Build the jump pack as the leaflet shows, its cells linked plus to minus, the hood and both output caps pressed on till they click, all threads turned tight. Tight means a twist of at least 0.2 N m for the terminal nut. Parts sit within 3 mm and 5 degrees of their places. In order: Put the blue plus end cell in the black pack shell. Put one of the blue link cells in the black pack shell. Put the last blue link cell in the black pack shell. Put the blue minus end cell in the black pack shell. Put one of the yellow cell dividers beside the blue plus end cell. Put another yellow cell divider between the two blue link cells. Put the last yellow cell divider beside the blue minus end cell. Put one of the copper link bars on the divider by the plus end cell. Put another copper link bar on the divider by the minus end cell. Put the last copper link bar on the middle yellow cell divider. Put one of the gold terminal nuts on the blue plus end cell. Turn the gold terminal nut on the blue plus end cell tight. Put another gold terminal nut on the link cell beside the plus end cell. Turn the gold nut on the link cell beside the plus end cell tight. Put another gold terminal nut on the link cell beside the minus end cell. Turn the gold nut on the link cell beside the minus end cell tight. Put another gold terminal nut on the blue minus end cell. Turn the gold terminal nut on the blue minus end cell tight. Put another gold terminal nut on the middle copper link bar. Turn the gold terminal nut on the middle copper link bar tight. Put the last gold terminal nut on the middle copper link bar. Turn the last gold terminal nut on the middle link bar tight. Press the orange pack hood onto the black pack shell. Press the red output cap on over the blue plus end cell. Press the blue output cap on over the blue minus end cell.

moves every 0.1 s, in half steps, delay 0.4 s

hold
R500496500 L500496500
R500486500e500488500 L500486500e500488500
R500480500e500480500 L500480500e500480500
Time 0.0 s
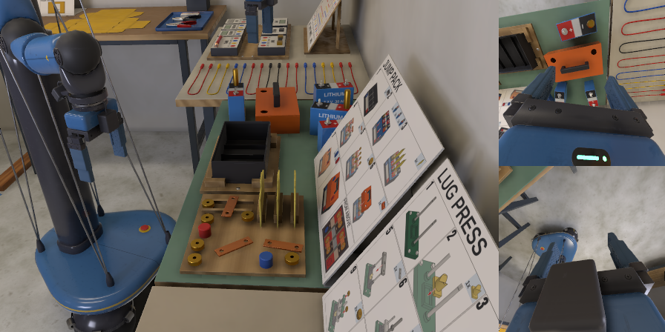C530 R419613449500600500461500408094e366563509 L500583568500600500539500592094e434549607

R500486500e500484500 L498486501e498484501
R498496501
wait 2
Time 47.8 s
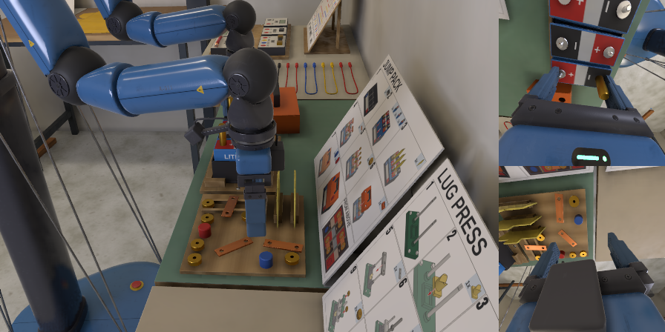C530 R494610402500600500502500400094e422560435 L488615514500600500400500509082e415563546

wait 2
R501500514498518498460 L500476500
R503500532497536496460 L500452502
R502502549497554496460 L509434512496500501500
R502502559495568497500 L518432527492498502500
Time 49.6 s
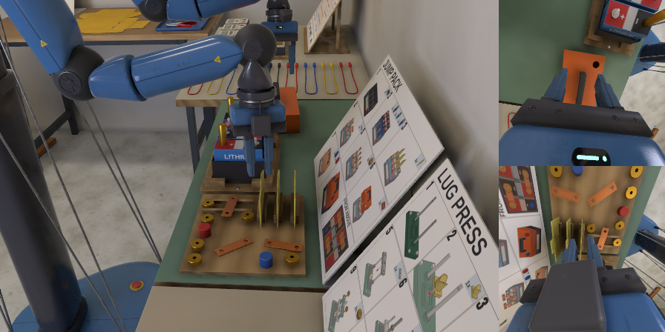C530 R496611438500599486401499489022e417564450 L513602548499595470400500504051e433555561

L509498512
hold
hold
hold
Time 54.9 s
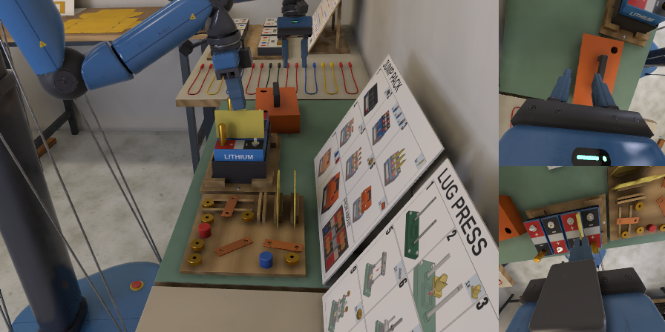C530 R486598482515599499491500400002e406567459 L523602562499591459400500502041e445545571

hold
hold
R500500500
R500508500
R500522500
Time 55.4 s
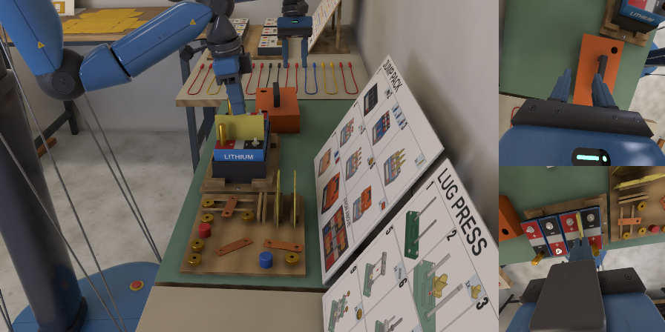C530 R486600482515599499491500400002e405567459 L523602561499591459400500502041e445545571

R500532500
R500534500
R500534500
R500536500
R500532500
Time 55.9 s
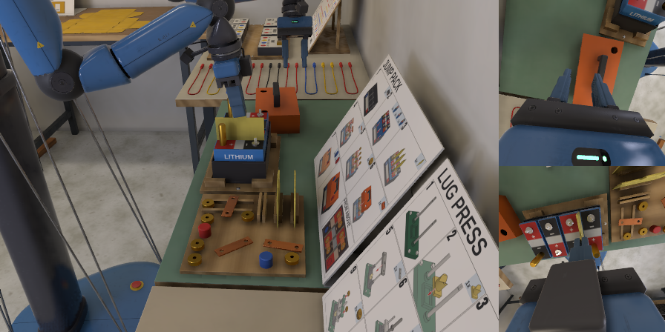C530 R486603482515599499491500400002e405567458 L523602561499591459400500502041e445545571

R498526500
R498518500
R498514500
R500508500
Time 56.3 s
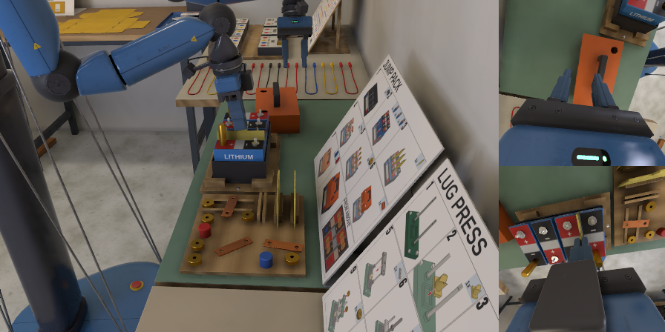C530 R487611482515599499491500400002e403567458 L523602561499591459400500502041e445545571

hold
hold
hold
R500502500500500500514
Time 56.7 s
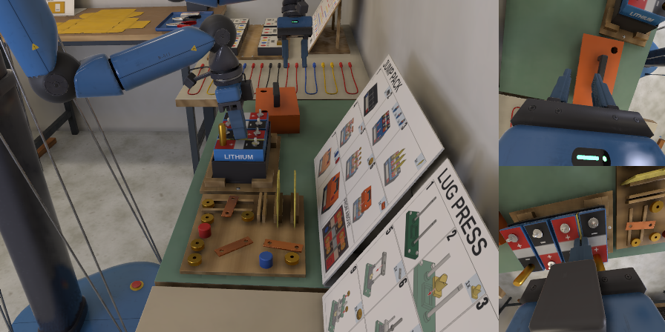C530 R486615482515599499491500400002e402567458 L523602561499591459400500502041e445545571

R500500500 L500500500
hold
hold
hold
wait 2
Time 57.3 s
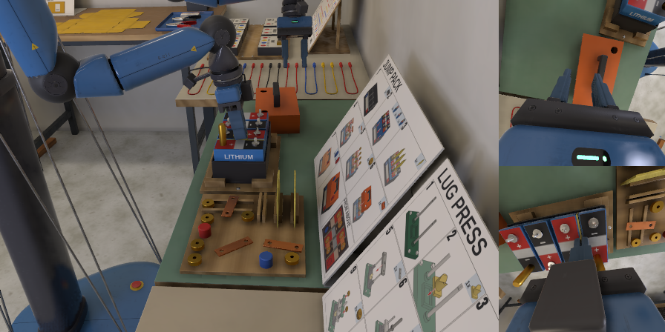C530 R487615482515599499491500400002e402567458 L523602561499591459400500502041e445545571

hold
R499478496500504500500
R504460489500514500500
R515466466500538500500
R527482441500562500505
R532494428500576500500
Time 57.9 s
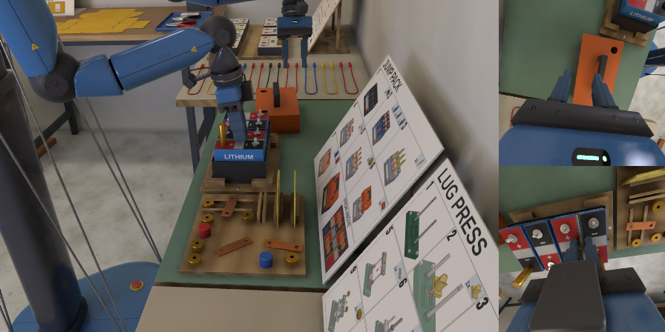C530 R487615482515599499491500400016e402567458 L523602561499591459400500502041e445545571

R534500426500580500500
R534504426500580500500
R532506428500580500500
R530506428500580500500
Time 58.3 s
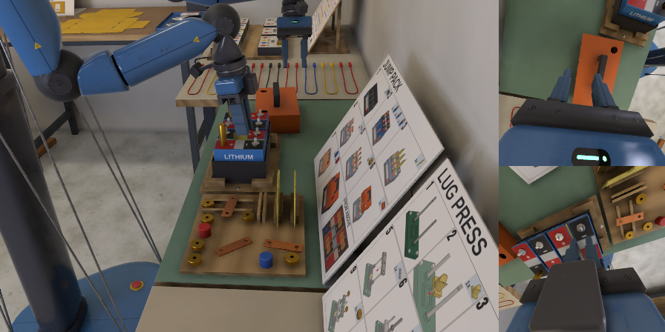C530 R490609475515599495465500406016e406567457 L523602562499591459400500502041e445545571

R530506430500578500500
R527504435500572500500
R523504444500562500500
R516504460500544500500
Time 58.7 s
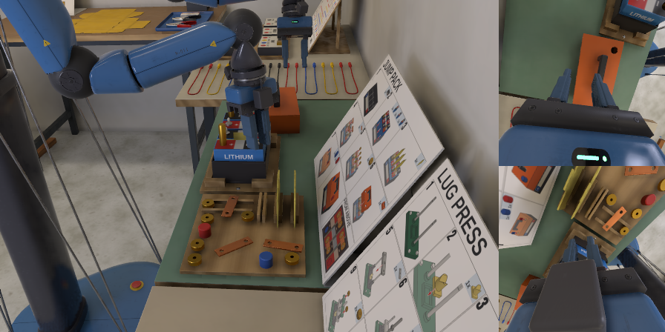C530 R497610459509599488417501444021e414565456 L523602561499591459400500502041e445545571

R511502475500528500500
hold
hold
hold
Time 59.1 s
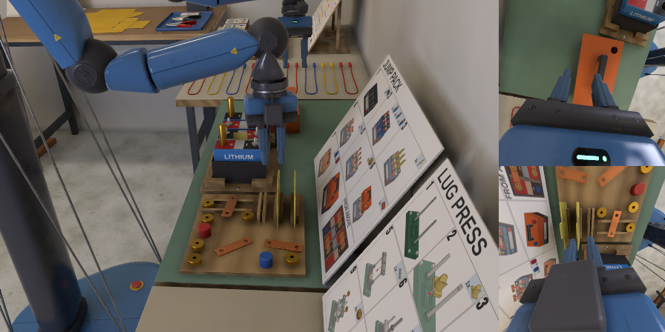C530 R503611445501599486400500495021e423561452 L523602561499591459400500502041e445545571

hold
R500518498
R502536498498502498500
R502538498
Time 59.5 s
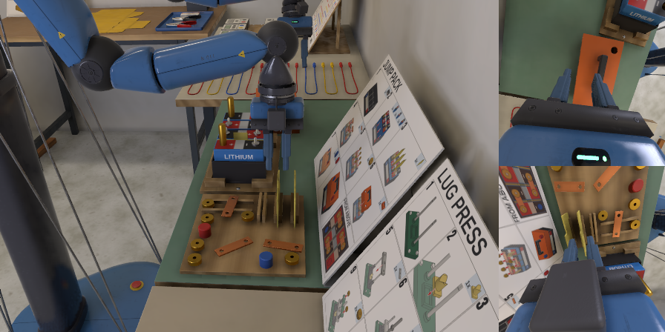C530 R505612441499599486400500508021e426560451 L523602561499591459400500502041e445545571

R500530500500500500500
R500516500
hold
hold
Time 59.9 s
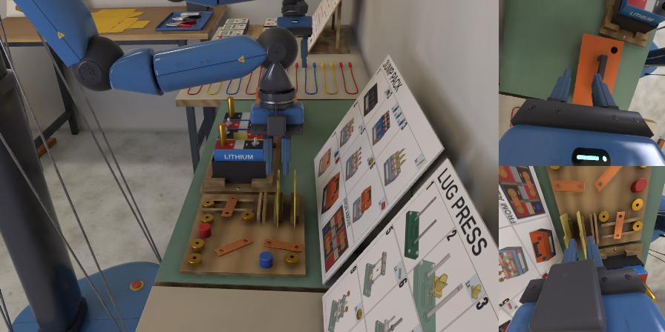C530 R505616441499599485400500508021e426560451 L523602561499591459400500502041e445545571

R498500500500500500479
hold
hold
hold
hold
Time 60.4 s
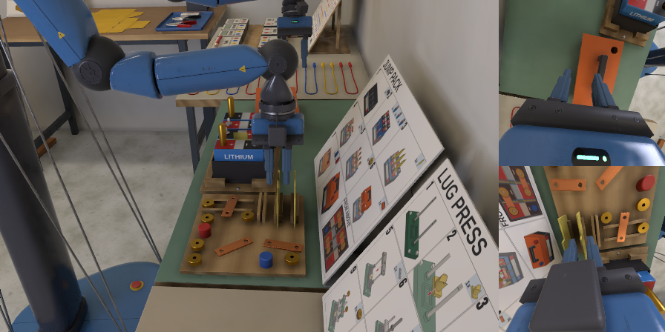C530 R505620441499599485400500508021e426560451 L523602561499591459400500502041e445545571

hold
hold
hold
R500474500
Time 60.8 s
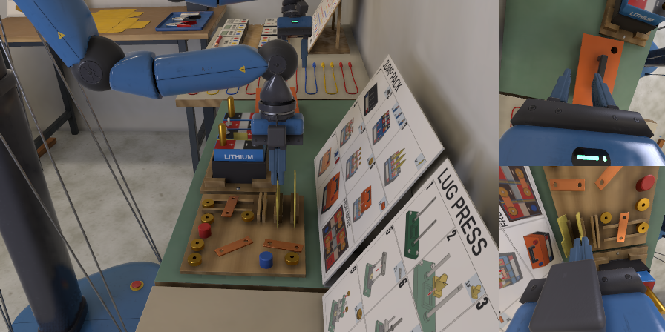C530 R505620441499599485400500508002e426560451 L523602561499591459400500502041e445545571

R500446502
R497422505500496500500
R495408513500488500500
R486412540500466500500
R479428566498444500500
R473452585498428500500
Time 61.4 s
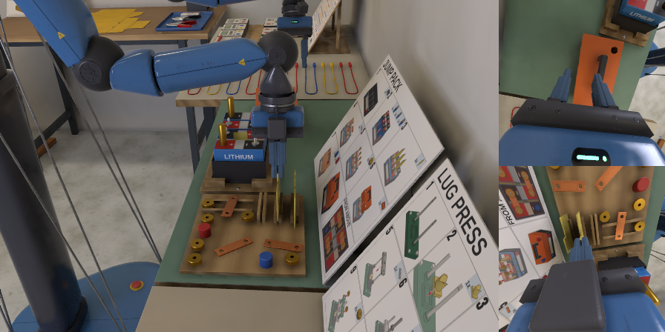C530 R505616441499599485400500508002e426560451 L523602561499591459400500502041e445545571

R469470596500420500500
R468484601500416500500
R468492601500416500500
R466496601500416502500
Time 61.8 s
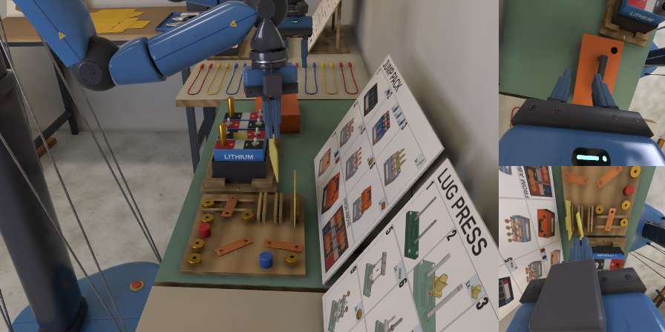C530 R502596449504599485401501484002e424561454 L523602561499591459400500502041e445545571

R466500601499416504500
R469508594498422502500
R472516583500432502500
R483522555502454500500
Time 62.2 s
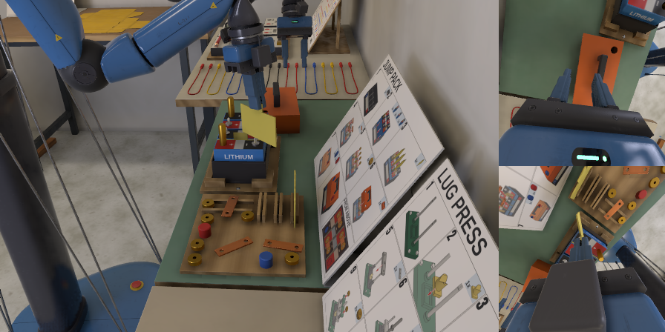C530 R496591471512599489429501429002e416564460 L523602562499591459400500502041e445545571

R491522526502478500500
R496514509500492500500
R500504500500498500500
hold
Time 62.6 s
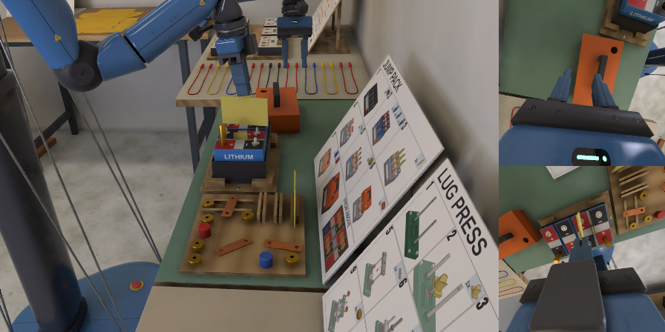C530 R489593491515599496481499402002e412565464 L523602561499591459400500502041e445545571

hold
R500506500
R500514500
R500518498
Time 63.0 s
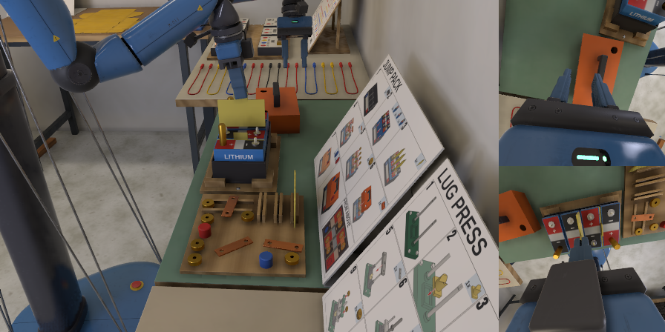C530 R487596495515599498491499400002e410565464 L523602561499591459400500502041e445545571

R500516498
hold
hold
hold
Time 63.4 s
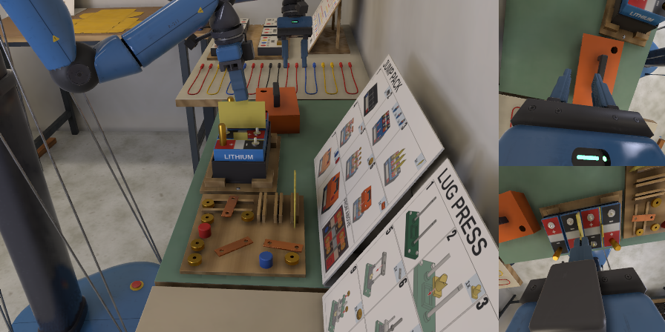C530 R488598495515599498491500400002e410565464 L523602562499591459400500502041e445545571

R498502498
R498494498
R498492498
hold
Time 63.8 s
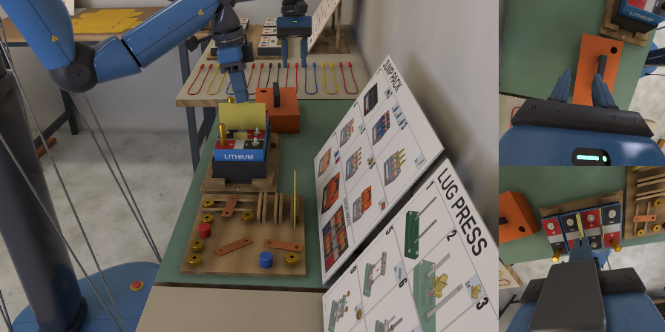C530 R488598495515599499491500400002e410565463 L523602561499591459400500502041e445545571

hold
R500498500
hold
R500504500
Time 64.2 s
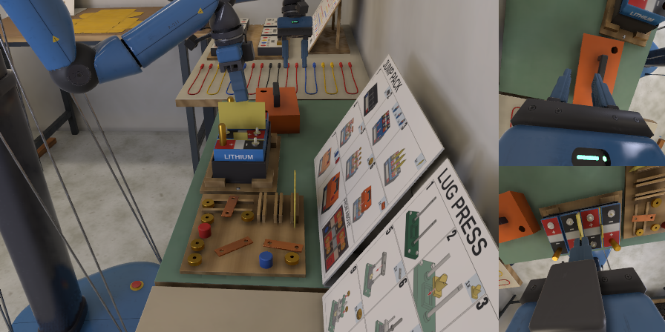C530 R488598495515599498491500400002e410565463 L523603561499591459400500502041e445545571

R500508500
R500510500
R500510500
R498508500
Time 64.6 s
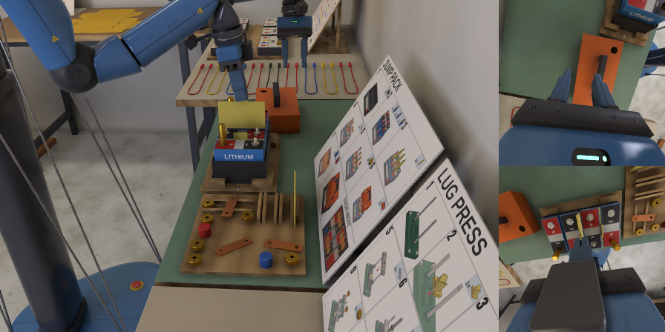C530 R488598495516599498491500400002e410565464 L523602561499591459400500502041e445545571

hold
hold
R500498500
R500500500
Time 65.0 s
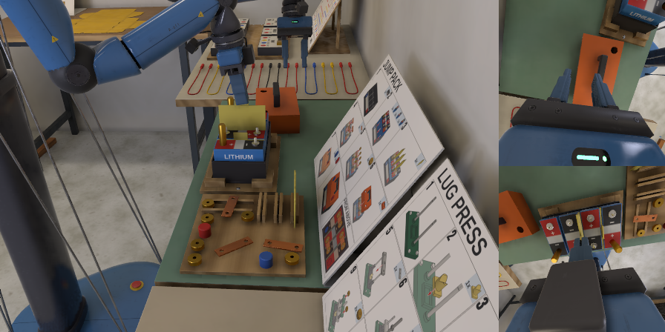C530 R488600495515599498491500400002e410565463 L523602561499591459400500502041e445545571

R500514500
R500528500
R500534500
R500536500
R498536500
R498534500
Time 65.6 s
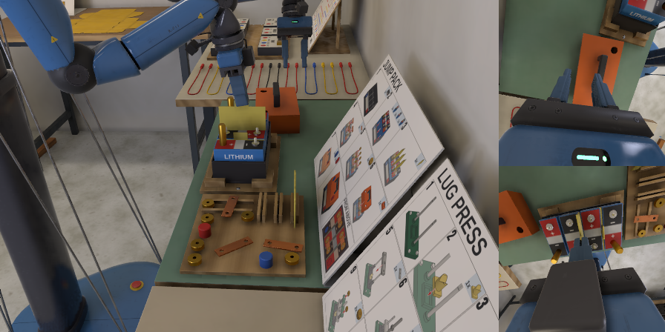C530 R488601495515599498491500400002e409565463 L523602561499591459400500502041e445545571

R500528500
R500522498
R500516498
R498512500
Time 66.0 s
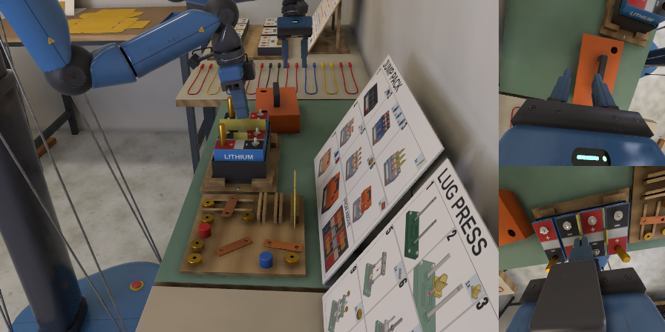C530 R488609495515599498491500400002e408566462 L523602561499591459400500502041e445545571

hold
hold
hold
R500500500500500502514
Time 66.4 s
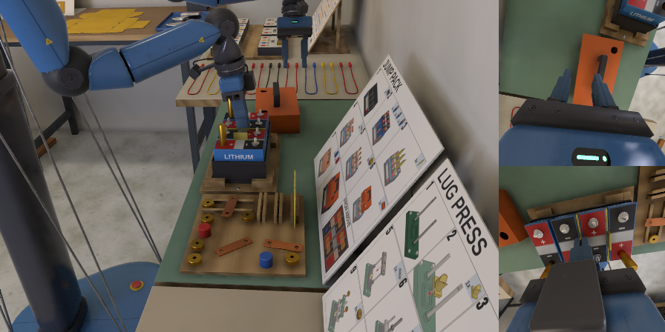C530 R488615495515599498491500400002e407566462 L523602561499591459400500502041e445545571

hold
hold
hold
R500498500
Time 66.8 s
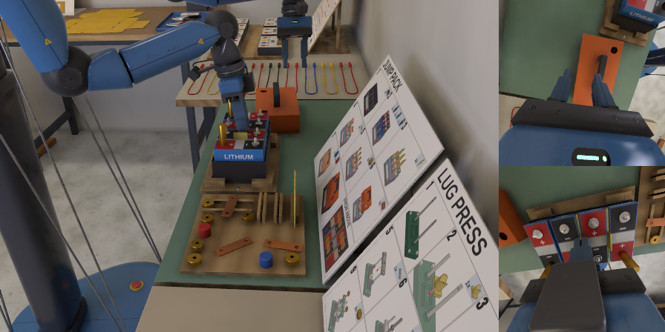C530 R488615495516599498491500400002e406566462 L523602561499591459400500502041e445545571

hold
hold
hold
R501478496500502500500
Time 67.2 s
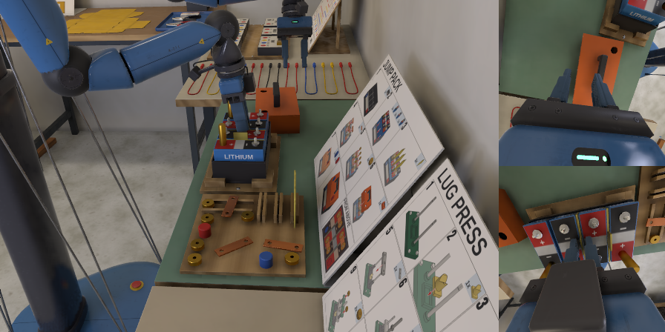C530 R488615495515599498491500400016e407566462 L523602561499591459400500502041e445545571

R507460484500512500500
R521466455500538500500
R535482423500562500505
R544494407500574500500
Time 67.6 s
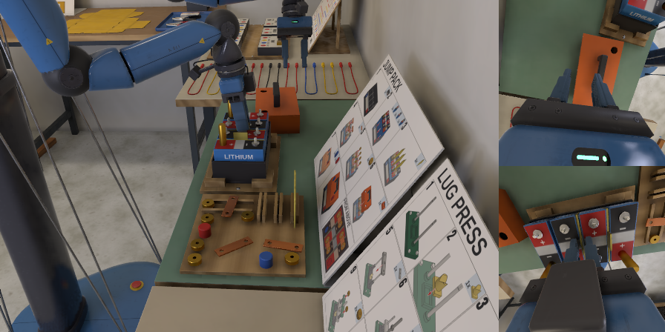C530 R488615495515599498491500400016e407566462 L523602561499591459400500502041e445545571

R545502403500578500500
R546504405500580500500
R544506405500578500500
R542506406498578500500
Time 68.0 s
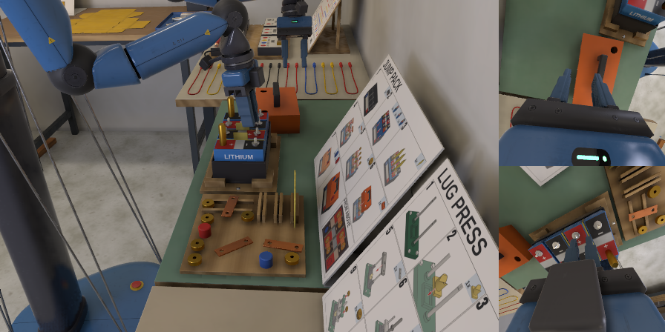C530 R492609485514599495465500406016e410565461 L523602562499591459400500502041e445545571

R542506407498578500500
R539504414500572500500
R535504423500564498500
R525502444500548498500
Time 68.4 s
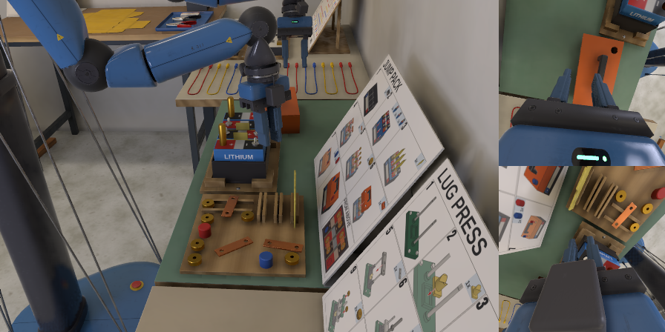C530 R503610462507599487414500449021e419563458 L523602561499591459400500502041e445545571

R515502466500528500500
R507500484500512500500
hold
hold
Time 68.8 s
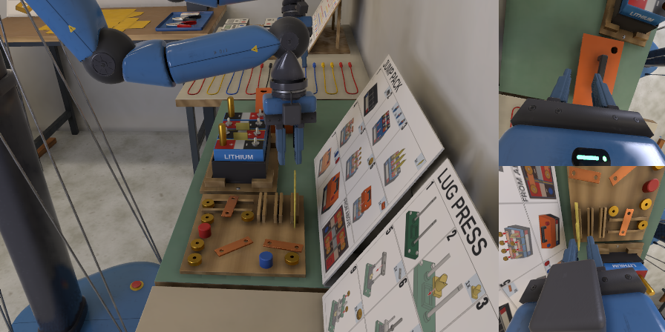C530 R511611445500599485400499494021e431557453 L523602561499591459400500502041e445545571

hold
R498518500498500498500
R500538500
R500540502
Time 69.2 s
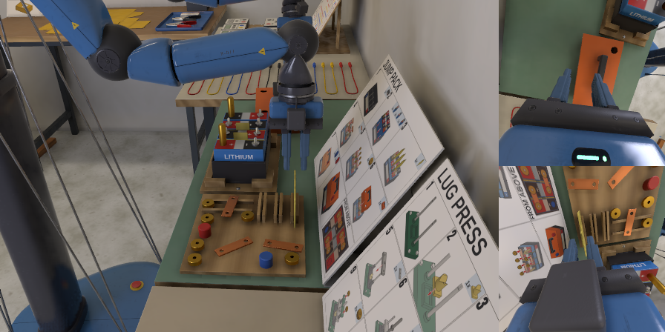C530 R513611441498599486400499508021e434555451 L523602561499591459400500502041e445545571

R500528502
R498514500
R498504500
hold
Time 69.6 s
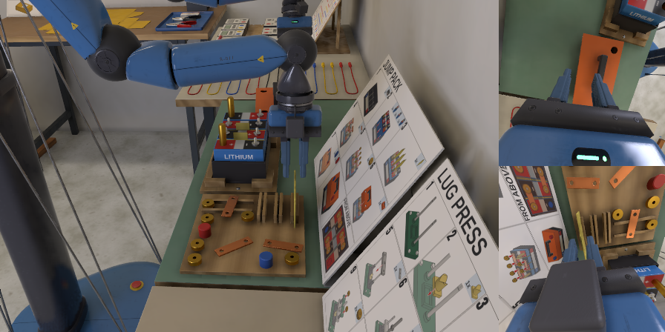C530 R513617441499599485400500508021e434555451 L523602561499591459400500502041e445545571

R500500500500500500479
hold
hold
hold
hold
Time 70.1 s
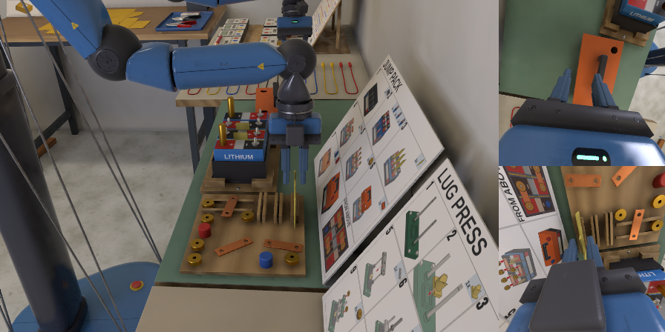C530 R513620441499599485400500508021e434555451 L523602561499591459400500502041e445545571

hold
hold
hold
R500474500
R498448502
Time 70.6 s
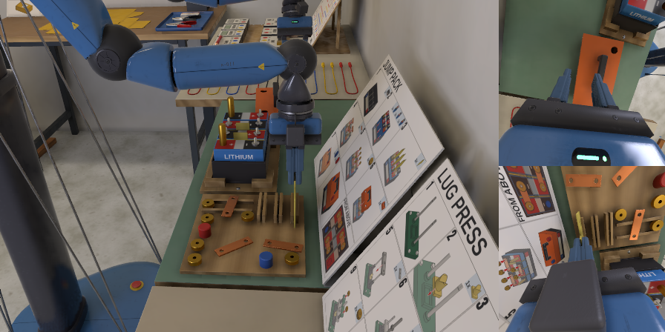C530 R513620441499599485400500508003e434555451 L523602561499591459400500502041e445545571

R495424513500492500500
R489412527500482500500
R480420551500466500500
R471438576500450502500
